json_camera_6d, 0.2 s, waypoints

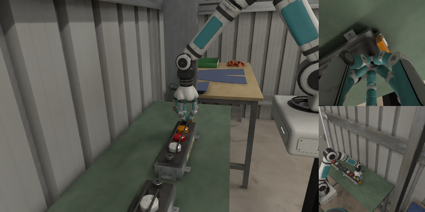R 122 49 998, 5 93 35, 97 4 -22, 19, tips 0 -17 147, 16 -6 147, 9 15 147, -11 14 146, -17 -6 147. Base. Camera 490, -4 -93 -35
{"arm": {"position": [0.122, 0.049, 0.998], "rotation": [0.219, -0.356, 0.908, 0.975, 0.036, -0.221], "gripper": 0.019, "thumb": [0.000, -0.017, 0.147], "index": [0.016, -0.006, 0.147], "middle": [0.009, 0.015, 0.147], "ring": [-0.011, 0.014, 0.146], "little": [-0.017, -0.006, 0.147]}, "base": [0.000, 0.000, 0.000]}

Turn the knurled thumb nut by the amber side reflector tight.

{"arm": {"position": [0.121, 0.046, 0.997], "rotation": [-0.136, -0.340, 0.930, 0.990, -0.088, 0.112], "gripper": 0.019, "thumb": [0.000, -0.017, 0.147], "index": [0.017, -0.006, 0.147], "middle": [0.010, 0.014, 0.147], "ring": [-0.010, 0.014, 0.146], "little": [-0.016, -0.006, 0.147]}, "base": [0.000, 0.000, 0.000]}
